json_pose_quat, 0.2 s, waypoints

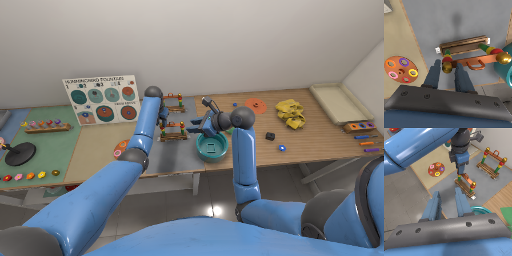R 478 -48 350, 39 66 -64, 86 -50 0, 33. L 643 107 160, 0 0 -100, -37 -93 0, 33. Base. Camera 101 -8 891, 56 -6 -83, -11 -99 0
{"right": {"position": [0.478, -0.048, 0.350], "rotation": [0.211, -0.785, -0.451, -0.368], "gripper": 0.033}, "left": {"position": [0.643, 0.107, 0.160], "rotation": [0.001, -0.982, 0.191, 0.000], "gripper": 0.033}, "base": [0.000, 0.000, 0.000]}

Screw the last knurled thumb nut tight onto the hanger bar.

{"left": {"rotation": [0.001, -0.981, 0.193, 0.000], "gripper": 0.000}}
